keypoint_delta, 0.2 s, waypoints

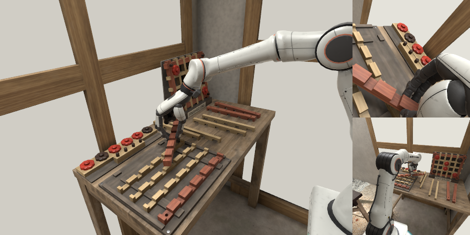R -41 442 738, 5 100 -5, -99 6 11, 20, tips 21 46 176, 33 87 178, 9 87 178, -14 60 79, -31 60 72. Base. Camera 524, -2 44 90, 100 6 0

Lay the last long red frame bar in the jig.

R468499481482501496513499500t503531489i498484494m499485493r500500500l501499500 B500500500
